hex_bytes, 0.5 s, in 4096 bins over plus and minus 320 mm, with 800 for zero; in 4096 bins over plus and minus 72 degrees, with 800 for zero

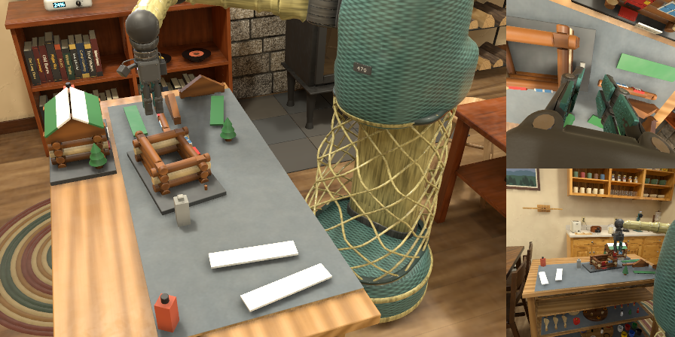R -293 693 1314, -1 100 3, -31 -3 95, 33. Base. Camera 851, 0 57 82, 100 1 0

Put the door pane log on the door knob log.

7A19648C07DB7D7C82B54800800800
